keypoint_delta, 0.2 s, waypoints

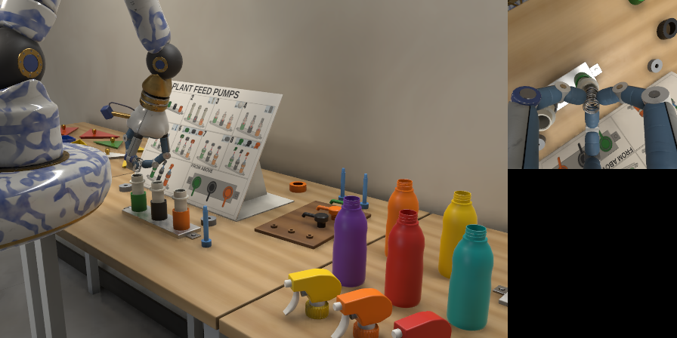R -263 322 1190, -31 94 16, 26 -8 96, 15, tips 0 -17 131, 13 7 131, -13 7 131. Base. Camera 435, 0 27 96, 100 1 0

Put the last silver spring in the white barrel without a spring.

R483492508536510499528513471t500503498i495498496m504497498 B500500500
